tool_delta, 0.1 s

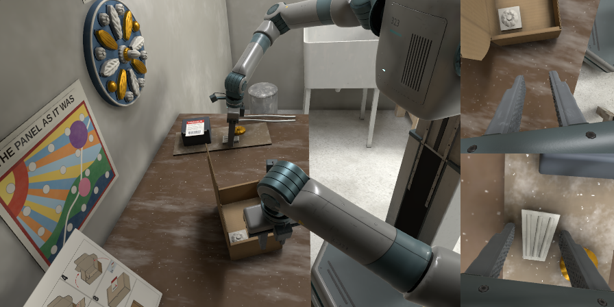R -78 796 1146, -17 98 1, 3 0 100, 66. L 34 634 480, -7 95 30, 98 0 22, 36. Base. Camera 820, -6 61 79, 99 10 0

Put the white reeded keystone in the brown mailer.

R500498500 L500500500
